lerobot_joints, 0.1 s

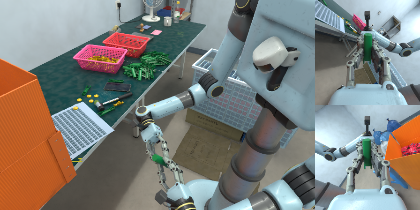R joints 8 3 69 -87 91 -62, 397 -34 159, 1 100 0, 74 0 -67, 22. L joints 8 -3 69 -93 89 -62, 397 -15 159, 0 -100 0, -74 0 67, 22. Torso joints 548. Camera 576 346 744, -28 -72 -64, -94 33 5
{"right_j1.pos": 7.8, "right_j2.pos": 2.6, "right_j3.pos": 68.8, "right_j4.pos": -87.2, "right_j5.pos": 90.6, "right_j6.pos": -61.9, "right_grip.pos": 21, "left_j1.pos": 8.0, "left_j2.pos": -3.2, "left_j3.pos": 68.7, "left_j4.pos": -93.0, "left_j5.pos": 88.8, "left_j6.pos": -62.1, "left_grip.pos": 21, "t1.pos": 548.2}

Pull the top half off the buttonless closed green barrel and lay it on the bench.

{"right_j1.pos": 7.9, "right_j2.pos": 3.6, "right_j3.pos": 68.5, "right_j4.pos": -86.5, "right_j5.pos": 91.0, "right_j6.pos": -61.9, "right_grip.pos": 0, "left_j1.pos": 8.0, "left_j2.pos": -2.3, "left_j3.pos": 68.7, "left_j4.pos": -92.2, "left_j5.pos": 89.1, "left_j6.pos": -62.3, "left_grip.pos": 0, "t1.pos": 548.2}
